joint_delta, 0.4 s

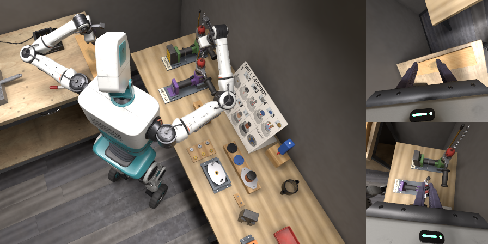R joints 95 28 -58 73 -91 98 -10, 584 -115 332, 25 37 -90, 83 -55 0, 12. L joints 107 94 -80 129 -98 102 -15, 372 461 249, 36 25 -90, -63 -64 -43, 62. Torso joints 397. Base. Camera -346 -517 1506, 39 20 -90, 53 -85 4

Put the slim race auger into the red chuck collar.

R488507498513497492503488
